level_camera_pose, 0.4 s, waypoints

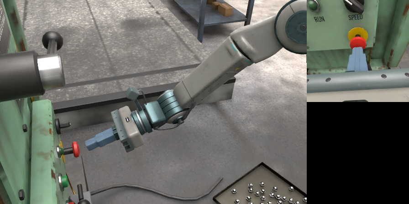R -153 536 547, -91 30 -29, -31 0 95, 0. Camera 1621, 0 60 80, 100 0 0
R462634387409530471469500595000

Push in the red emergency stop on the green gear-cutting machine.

R457635385409530471469500595000
